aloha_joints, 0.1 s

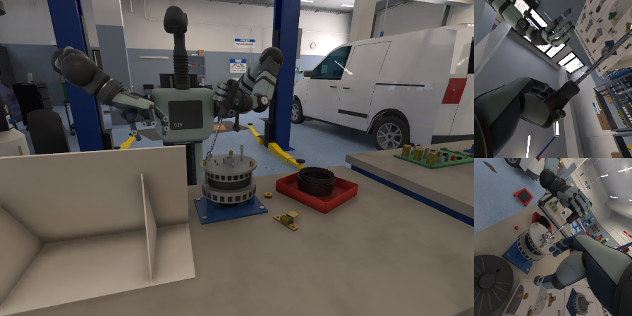R joints 135 35 43 76 8 -62 -83, 552 -138 241, 3 21 -98, 11 97 21, 53, tips 13 7 104, 20 72 105, 6 72 106, -8 34 55. L joints 142 27 20 120 -56 42 -144, 573 67 325, 100 -3 2, 4 90 -43, 17, tips 11 -24 103, 20 -52 104, 5 -54 104, -9 -57 102. Torso joints 621. Base. Camera 1192 -116 384, -90 30 -33, 31 95 1
[2.481, 0.464, 0.348, 2.101, -0.974, 0.727, -2.516, 0.21, 0.011, -0.024, 0.103, 0.020, -0.052, 0.104, 0.005, -0.054, 0.104, -0.009, -0.057, 0.102, 2.350, 0.608, 0.746, 1.334, 0.146, -1.083, -1.455, 0.66, 0.013, 0.007, 0.104, 0.020, 0.072, 0.105, 0.006, 0.072, 0.106, -0.008, 0.034, 0.055, 0.621, 0.000, 0.000, 0.000]

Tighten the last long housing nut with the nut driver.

[2.478, 0.463, 0.347, 2.100, -0.970, 0.723, -2.513, 0.04, 0.019, -0.064, 0.080, 0.016, -0.030, 0.093, 0.004, -0.042, 0.099, -0.009, -0.046, 0.098, 2.350, 0.608, 0.746, 1.332, 0.146, -1.085, -1.454, 0.66, 0.013, 0.007, 0.104, 0.020, 0.073, 0.105, 0.005, 0.072, 0.105, -0.009, 0.034, 0.055, 0.620, 0.000, 0.000, 0.000]
